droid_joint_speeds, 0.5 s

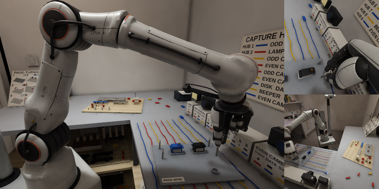R joints 55 17 94 22 64 -96, 498 -413 83, 1 0 -100, 100 6 1, 2, tips 22 55 176, 34 77 178, 9 78 177, -14 60 80, -31 60 72. Torso joints 333. Base. Camera -17 -500 380, 71 65 -27, 67 -74 0

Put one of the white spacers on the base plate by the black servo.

[0.00, 0.00, 0.02, 0.01, -0.02, -0.01, 1.00, 0.000, 0.000, 0.000, 0.000, 0.000, 0.000, 0.000, 0.000, 0.000, 0.000, 0.000, 0.000, 0.000, 0.000, 0.000, 0.000, 0.000, 0.000, 0.000]
